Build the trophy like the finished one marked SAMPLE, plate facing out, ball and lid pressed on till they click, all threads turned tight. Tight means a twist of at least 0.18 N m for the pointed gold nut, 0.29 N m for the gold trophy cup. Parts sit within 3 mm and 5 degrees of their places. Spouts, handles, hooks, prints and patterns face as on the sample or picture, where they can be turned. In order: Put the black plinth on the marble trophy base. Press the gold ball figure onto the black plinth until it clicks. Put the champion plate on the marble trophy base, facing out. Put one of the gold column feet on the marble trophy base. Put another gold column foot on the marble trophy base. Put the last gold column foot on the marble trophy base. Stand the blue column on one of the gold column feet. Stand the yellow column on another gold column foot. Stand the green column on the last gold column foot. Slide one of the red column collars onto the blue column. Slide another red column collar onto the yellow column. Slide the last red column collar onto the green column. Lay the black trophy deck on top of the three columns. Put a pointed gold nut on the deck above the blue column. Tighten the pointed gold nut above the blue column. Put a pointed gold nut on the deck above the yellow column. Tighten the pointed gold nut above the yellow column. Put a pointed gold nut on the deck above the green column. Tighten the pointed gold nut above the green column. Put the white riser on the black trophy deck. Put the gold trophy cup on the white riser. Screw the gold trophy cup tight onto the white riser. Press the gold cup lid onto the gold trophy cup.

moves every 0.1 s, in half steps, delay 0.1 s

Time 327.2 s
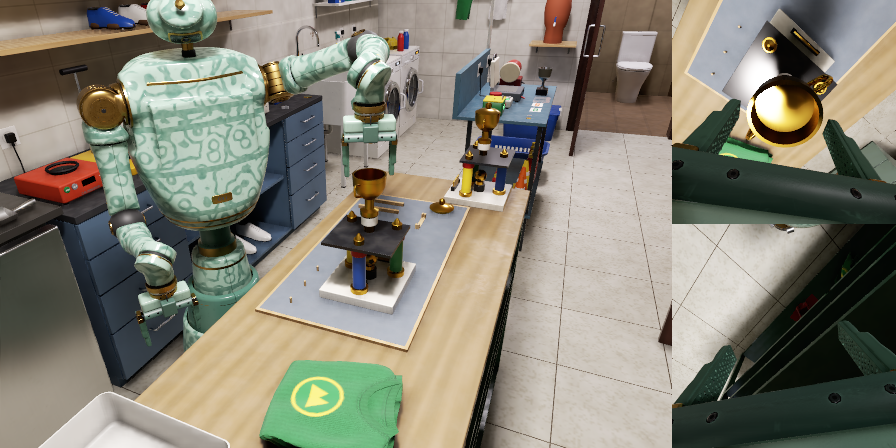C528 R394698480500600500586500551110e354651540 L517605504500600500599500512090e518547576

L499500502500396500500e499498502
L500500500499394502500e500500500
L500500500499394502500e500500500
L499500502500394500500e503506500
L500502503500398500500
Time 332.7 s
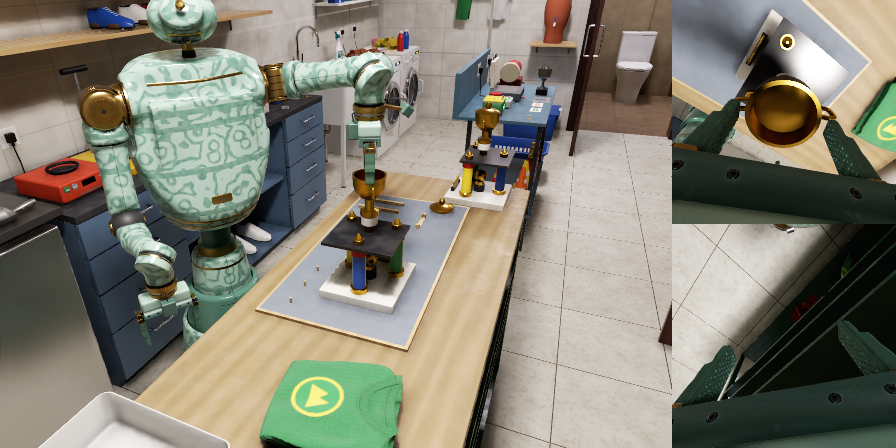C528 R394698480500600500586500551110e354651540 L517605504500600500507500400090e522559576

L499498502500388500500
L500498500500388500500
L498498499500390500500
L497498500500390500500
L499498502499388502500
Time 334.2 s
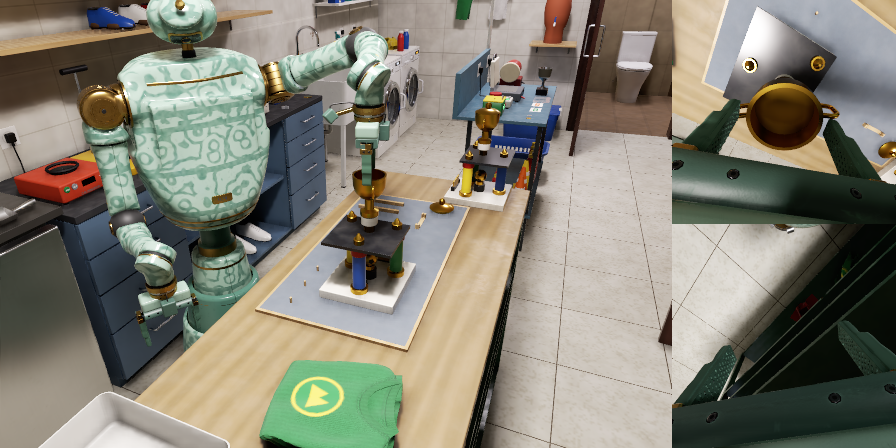C528 R394698480500600500586500551110e354651540 L517606504500600500507500600082e517544576

L499500502500574500500
L498500499499606502500
L498500499499612502500
L498500499500612500500
L498502499500612500500
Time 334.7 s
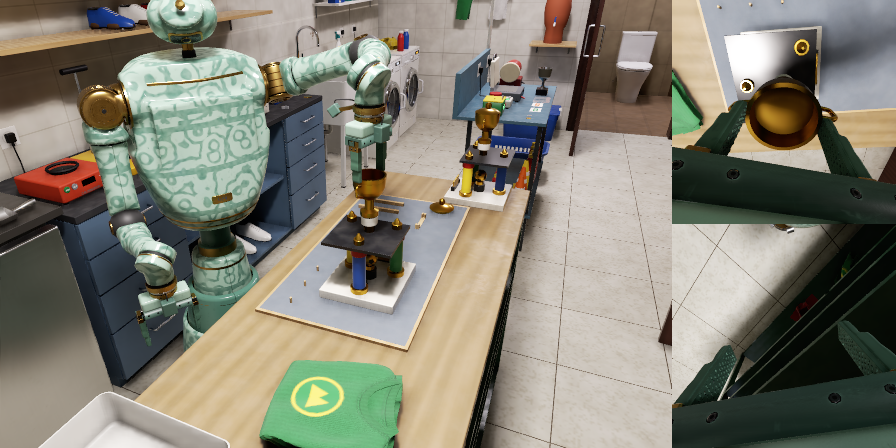C528 R394698480500600499586500551110e354651540 L517606504500600500580500561077e520551576

L498502499500612500500
L498502499500612500500
L497502497500610500500
L497502497500612500500
L497502497499612502500
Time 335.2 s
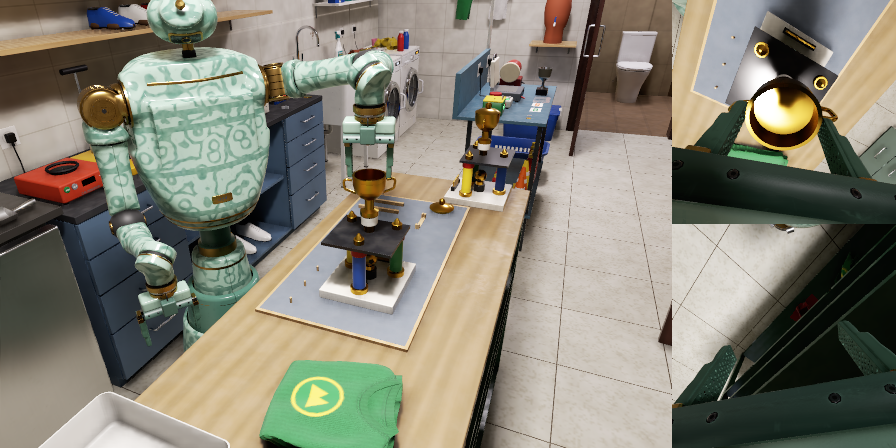C528 R394698480500600499586500551110e354651540 L517606504501600500597500475077e522557576

L496502499499612502500
L496502499500610500500
L496502499500610500500
L496502499500612500500
L496502499500612503500
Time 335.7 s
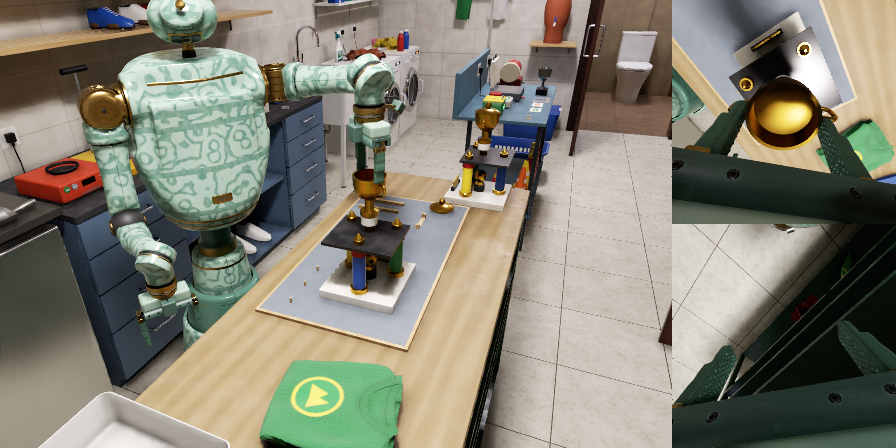C528 R394698480500600499586500551110e354651540 L517606504501600500520500402077e522566575

L496502499500612503500
L494502500502612501500
L494502500500612500500
L494502500500612500500
L494502500500612500500e497518495
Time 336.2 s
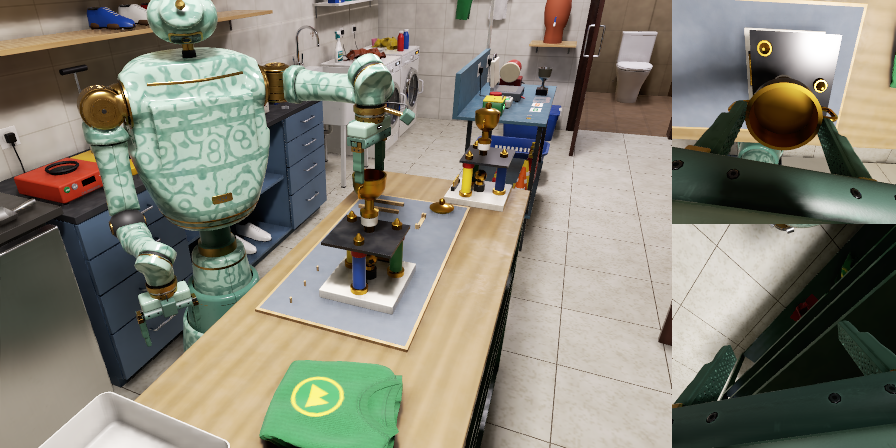C528 R394698480500600500586500551110e354651540 L517606504500600499428500431077e522574573

L496502502500612500500e498508496
L496502502503612500500e499504502
L496502502503610500500e498500499
L496502502501612498500e498504496
L496502502500612500500e498508499
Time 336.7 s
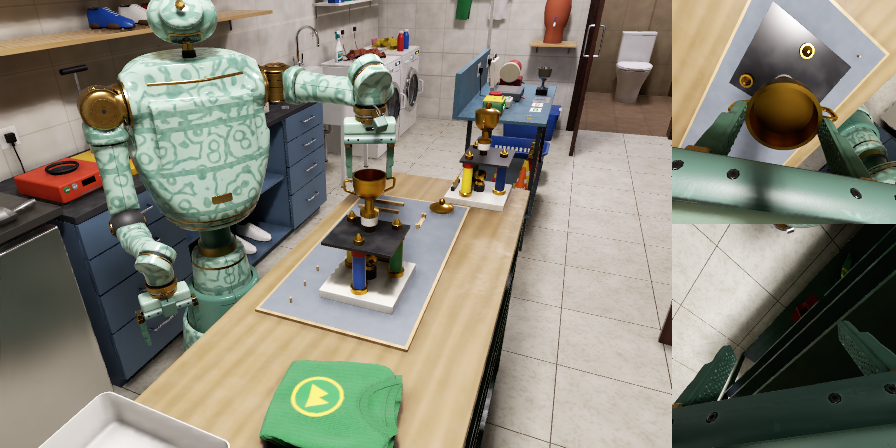C528 R394698480500600500586500551110e354651540 L517606504500600500403500524077e521575572

L496502502500612500500
L497502500500604500500
L497502500500568500500
hold
L497502500500506500500
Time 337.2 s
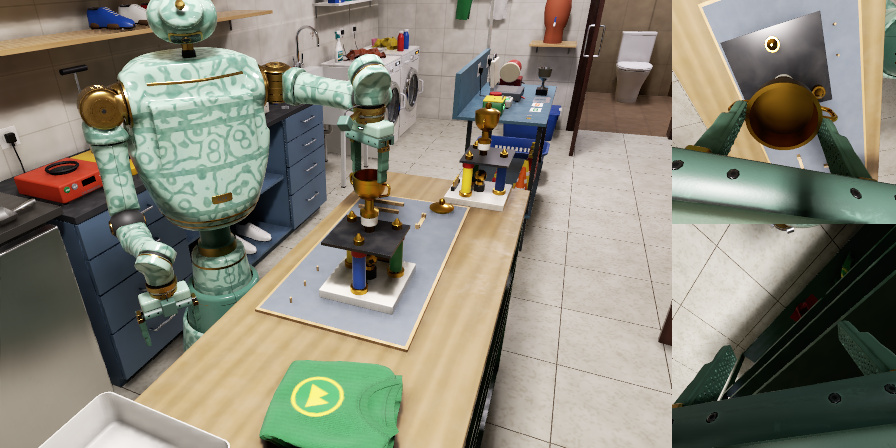C528 R394698480500600499586500551110e354651540 L517606504500600500441500581077e520578571

hold
L499502502500494500513
L497500500500458500500
L497498500500418500500
L502494501498398499500
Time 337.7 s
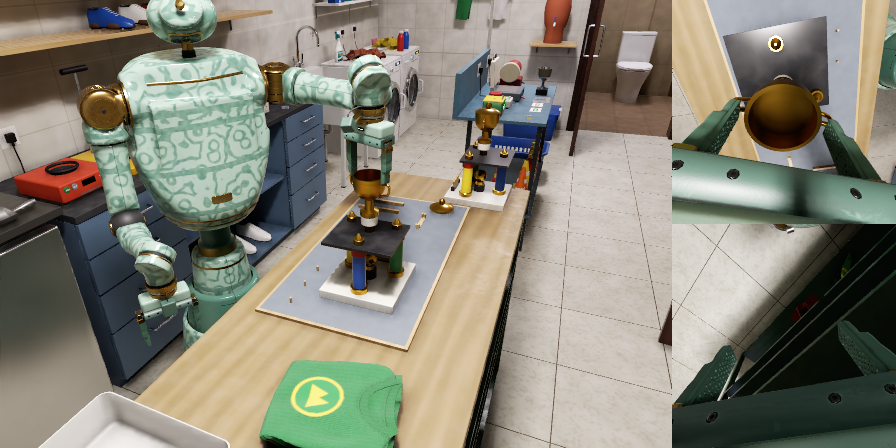C528 R394698480500600500586500551110e354651540 L516606504500600500426500567090e521577571

L502494501498396499500
L499496502500394500500
L499498502500394500500
L499498502500394500500
L500498500500394500500
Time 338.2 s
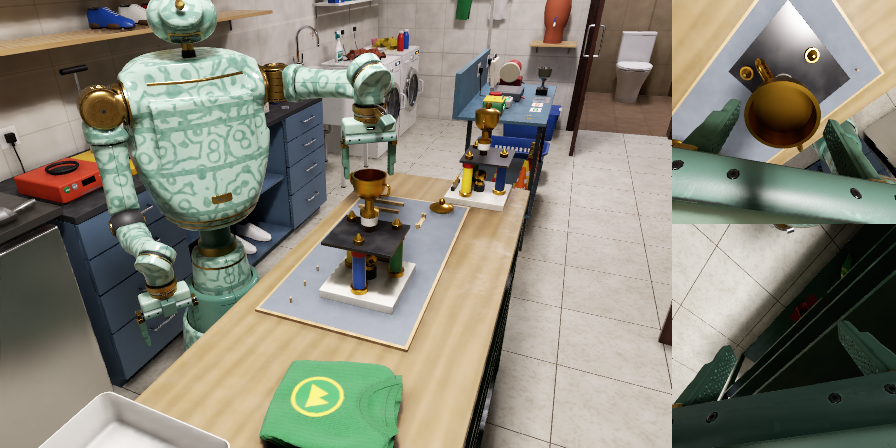C528 R394698480500600500586500551110e354651540 L516605504500600500403500476090e522569574

L500498500500394500500
L500500500500396500500
L499498502498396499500
L499498502498394499500
L499498502500394500500
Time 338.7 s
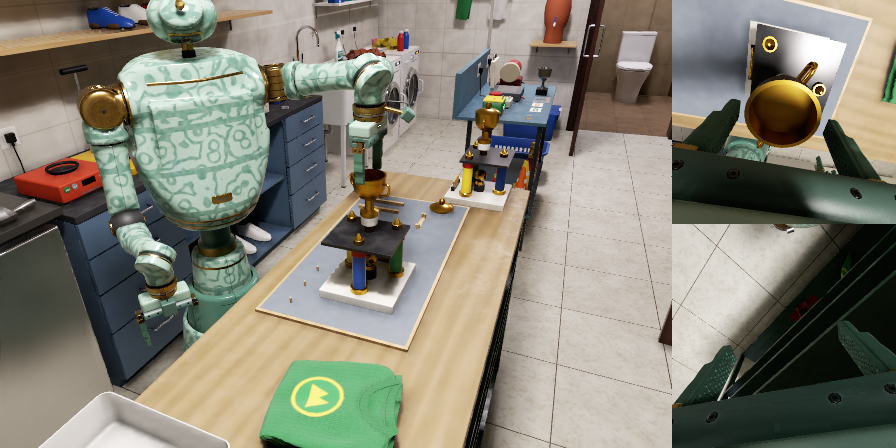C528 R394698480500600500586500551110e354651540 L516605504501600500475500403090e522560576

L500500500499394502500
L500498500500394500500
L499498502500394500500
L499498502500394500500
L499500502500396500500
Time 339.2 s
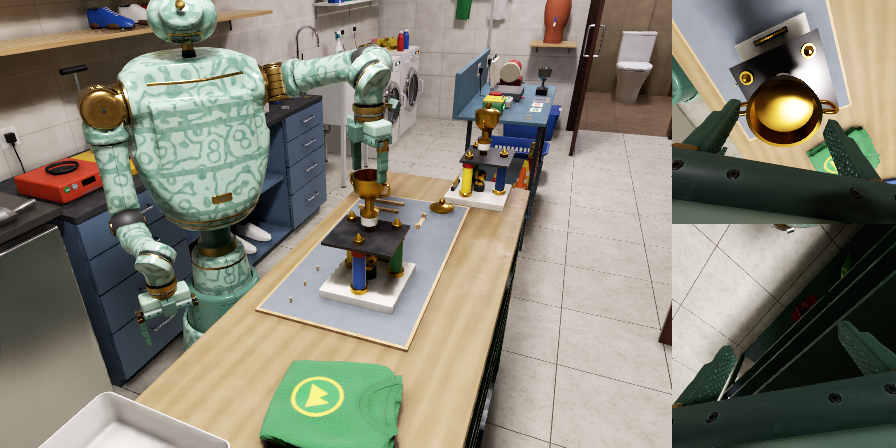C528 R394698480500600499586500551110e354651540 L516605504500600500566500425090e521554577

L500498500500396500500
L500498500500396500500e489468501
L500498500499394502500
L499498502500394500500
L499500502500394500500e493484499
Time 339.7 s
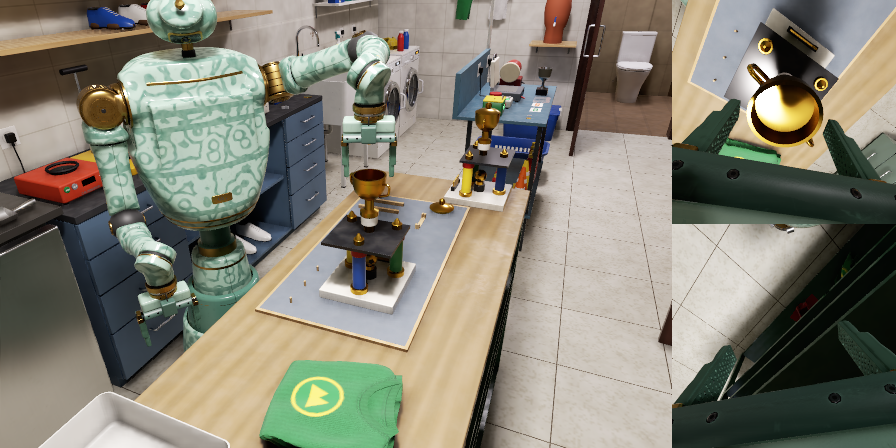C528 R394698480500600499586500551110e354651540 L517605504500600500600500503090e519547577

L500498500500394500500
L500498500499394502500e499496502
L499498502500394500500e502504501
L499502502500394500500e503506503
L500504500500398500500e500500500
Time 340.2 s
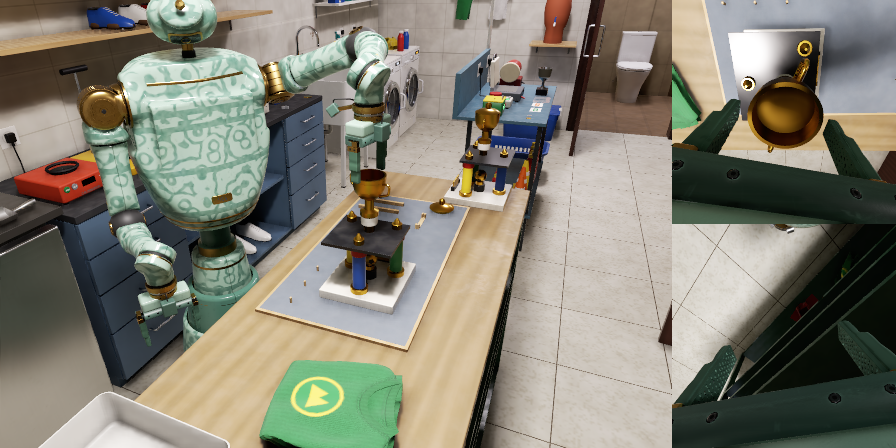C528 R394698480500600499586500551110e354651540 L516605504500600500554500584090e518545576

L500504500500416500500
L499504502500446500474e504510498
L499500502500512500500
L502500501500574500500
L500500500499604502500
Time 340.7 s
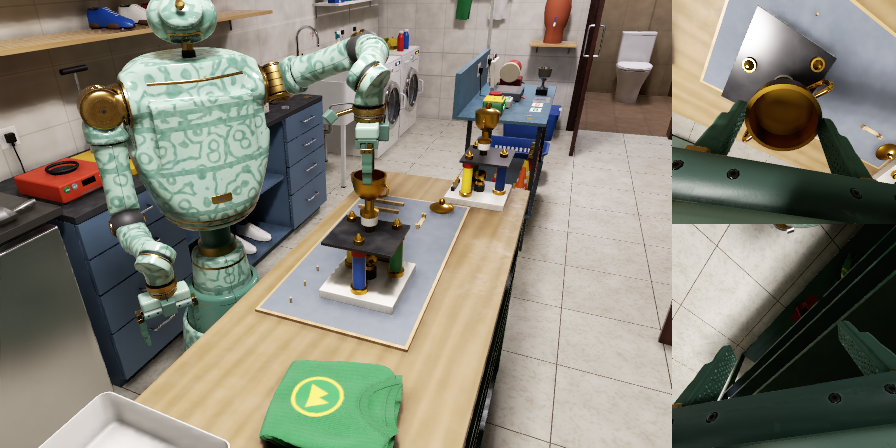C528 R394698480500600499586500551110e354651540 L516606504500600500530500595078e519548576

L501500498500610500500
L500500497500612500500
L500500497500614500500
L500500497500612500500
L498500496499612502500
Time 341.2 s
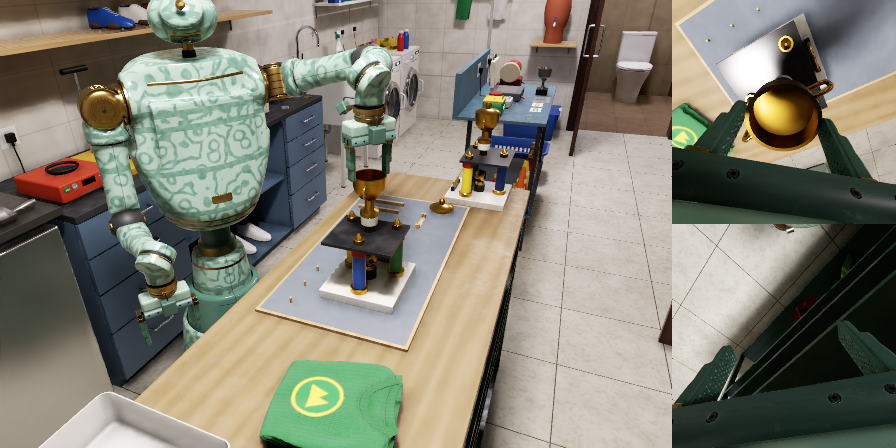C528 R394698480500600499586500551110e354651540 L517606504500600501597500526078e521556576

L498500496499612502500
L497500497499612502500
L497502497499612502500
L495502496499610502500
L495502496499612502500
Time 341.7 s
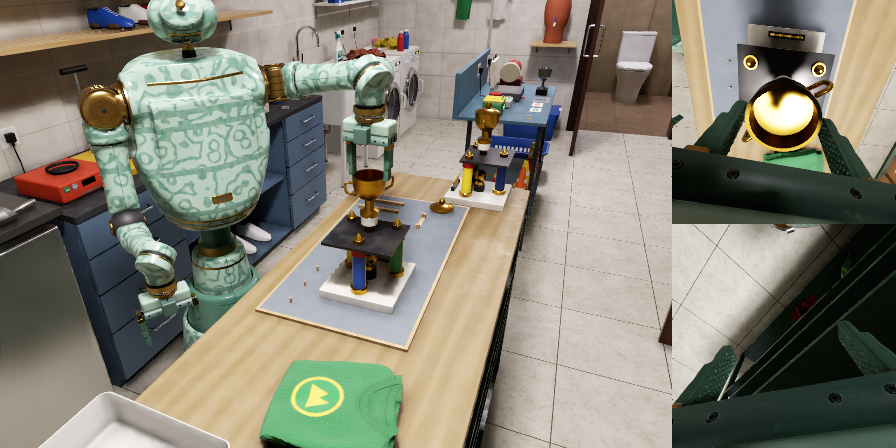C528 R394698480500600499586500551110e354651540 L517606504501600500573500432078e522563575

L494502498499612502500
L494502498499612502500
L494502498502612501500
L493502499502612501500
L493502499502612501500
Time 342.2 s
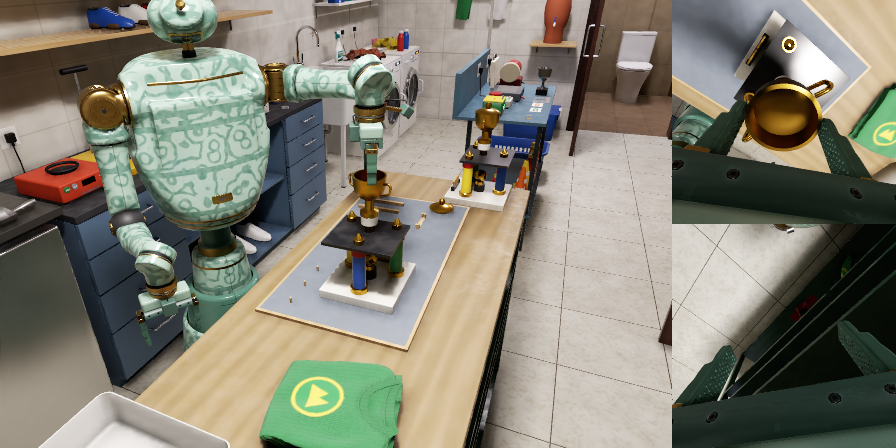C528 R394698480500600499586500551110e354651540 L517606504501600499491499400078e522569574

L493502499502612501500
L493502502502614501500e495520490
L493502502502612501500e498508499
L493502502500612500500
L495502503500612500500e500502497
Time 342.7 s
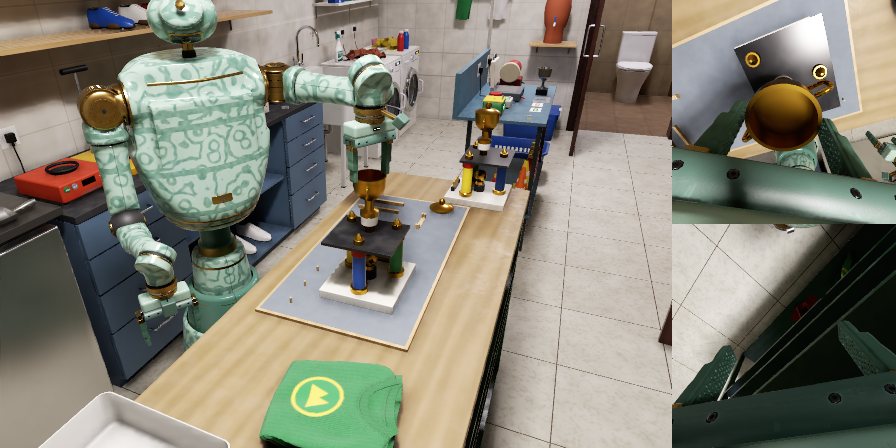C528 R394699480500600500586500551110e354651540 L517606504500600499407500463078e522576572

L495502503501612498500e500496500
L496502502501612498500e500496500
L497502503501612498500
L497502503501612498500
L497502503501604498500
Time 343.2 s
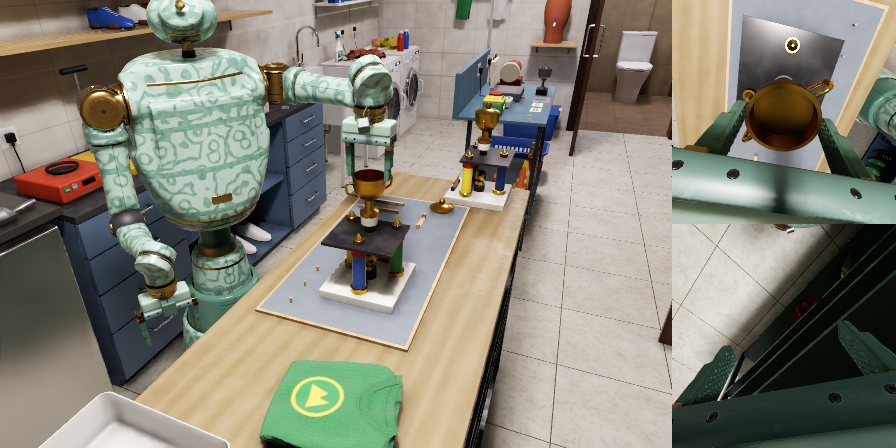C528 R394699480500600500586500551110e354651540 L517606504500600500420500559078e521577572

L497502503501568498500
L499502502
L499502502500506500500
hold
L499502502500494500512
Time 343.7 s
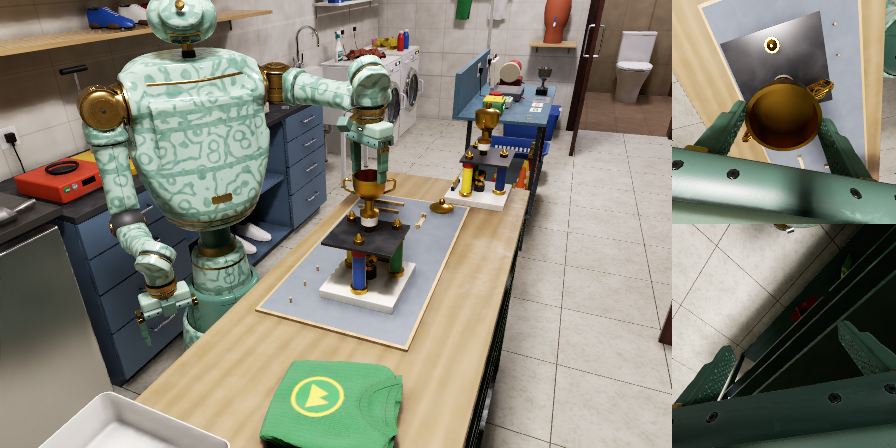C528 R394698480500600500586500551110e354651540 L516606504500600500440500580078e520579571

L499500502500460500500
L499496502500420500500
L499494502498400499500
L502494501498396499500
L500496500500396500500
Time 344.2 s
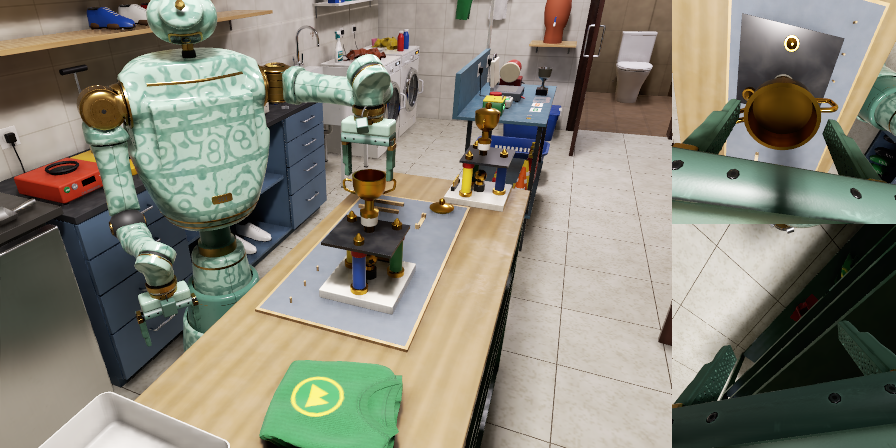C528 R394698480500600499586500551110e354651540 L516606504500600500406500534090e521575572

L500498500500396500500
L499498502500398500500
L499498502500398500500
L499498502499396502500
L500498500500396500500
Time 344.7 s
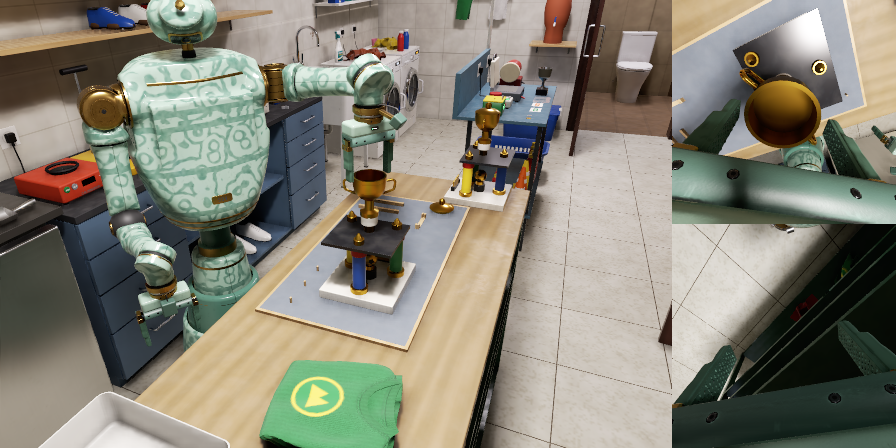C528 R394698480500600499586500551110e354651540 L516606504500600500418500443090e522567574

L500498500500396500500
L500498500500396500500
L499498502500398500500
L499498502500398500500
L499500502500396500500
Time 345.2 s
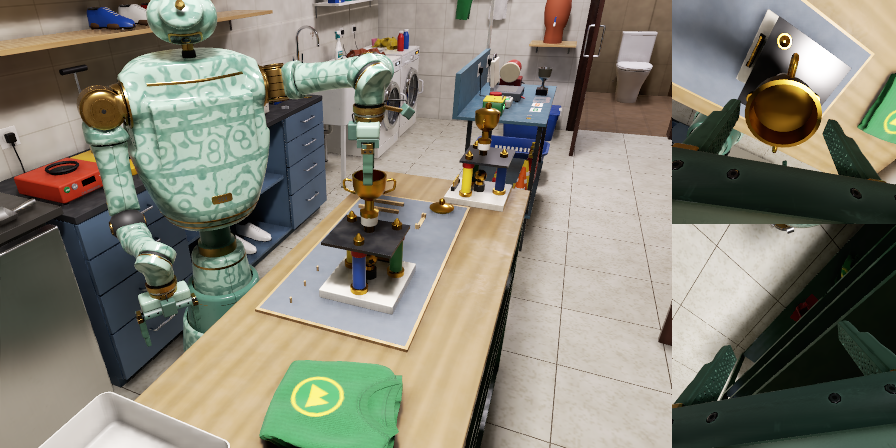C528 R394698480500600499586500551110e354651540 L516606504500600500499500400090e522560576

L500500500500396500500
L500498500500398500500
L500498500500396500500
L499498502500396500500
L499498502500396500500
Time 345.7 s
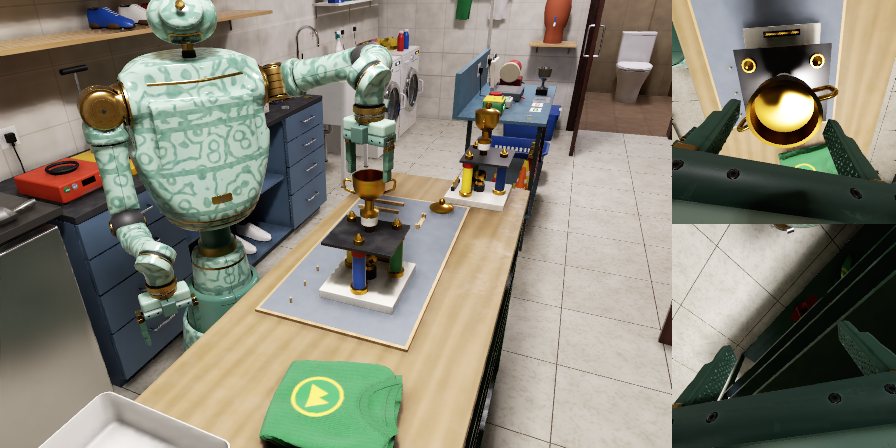C528 R394698480500600500586500551110e354651540 L517606504500600500587500450090e520552577

L499500502500398500500
L500502500500400500500
L500504500500416500500e488474498
L500502500500446500474
L499500502500512500500
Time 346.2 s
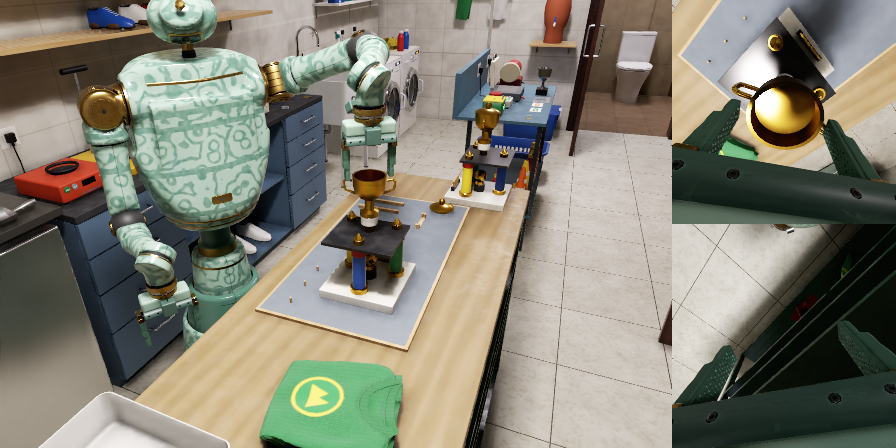C528 R394698480500600500586500551110e354651540 L517606504500600500597500523085e518547576

L496500502500576500500
L496500502500606500500
L496500502500614500500
L499500502500614500500
L499500502500614500500
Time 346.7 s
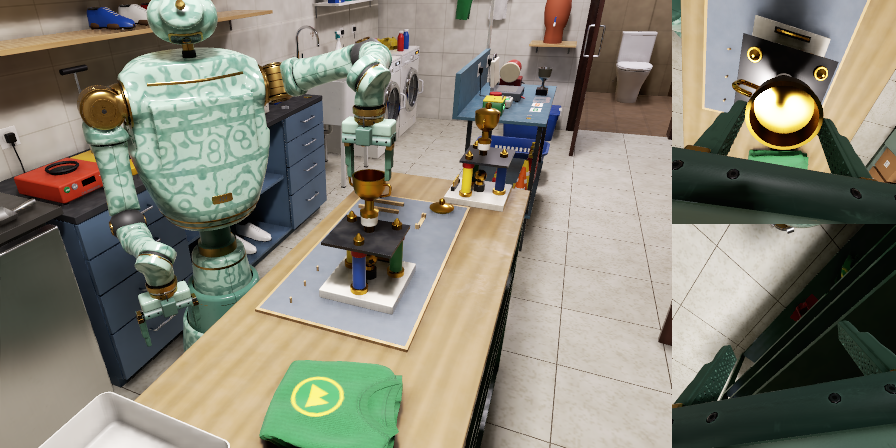C528 R394698480500600500586500551110e354651540 L517606504500600500583499444078e521553577

L499500502500612500500
L499500502500610500500
L499500502500610500500e504522495
L499502502500610500500
L500502500500610500500
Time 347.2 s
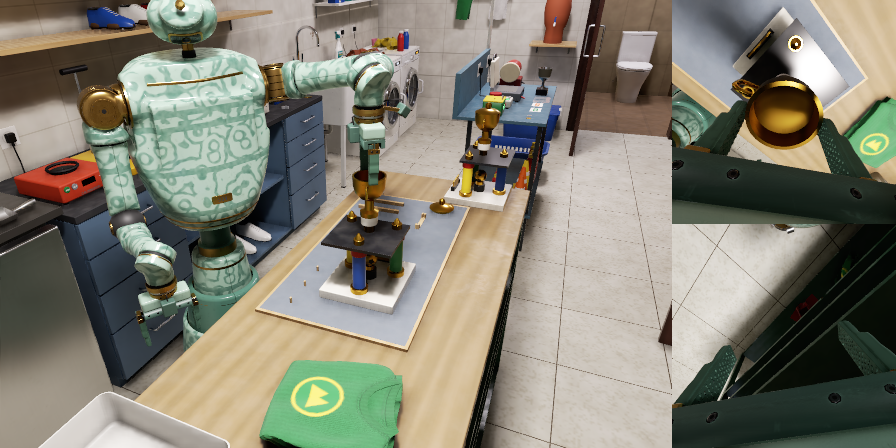C528 R394698480500600499586500551110e354651540 L517606504500600499506499400078e522559576

L498502499500610500500
L498502499500610500500
L498502499500610500500
L498502499500612500500
L498502499500604500500
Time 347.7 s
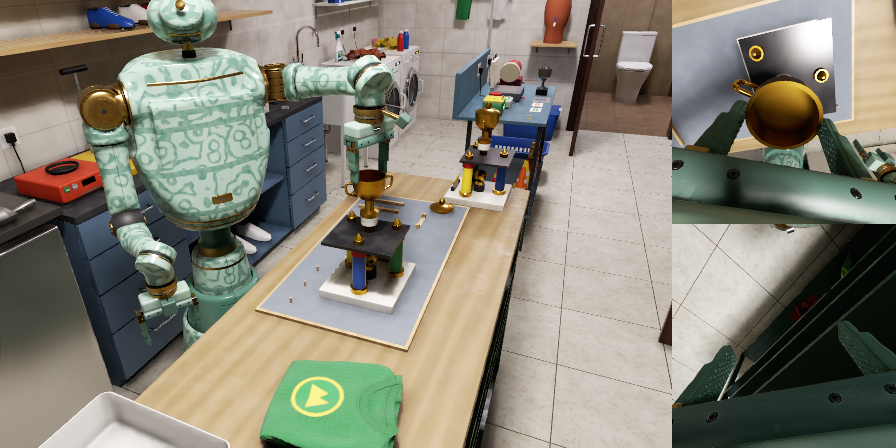C528 R394698480500600499586500551110e354651540 L517606504500600499418499443078e523567575

L498502499500566500500
hold
hold
hold
L497502497500518500500
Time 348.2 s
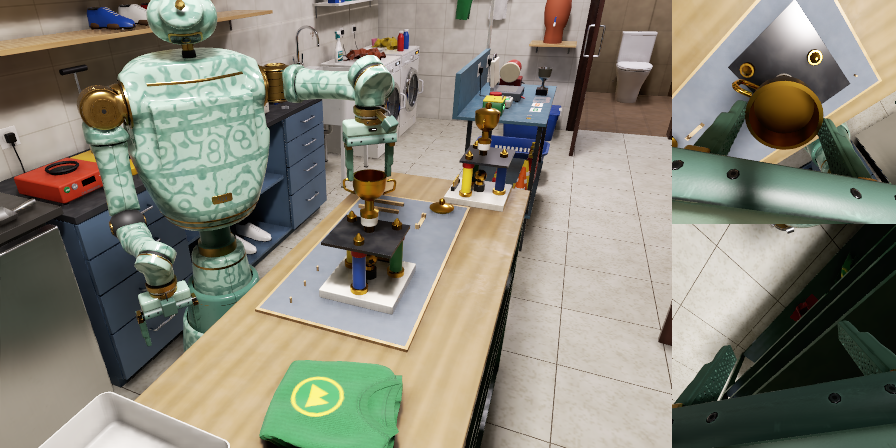C528 R394698480500600499586500551110e354651540 L517606504500600500402500478078e522570574

L497502497500536500500
L497502497500542500500
L497502497500540500500
L497502497500528500500
hold
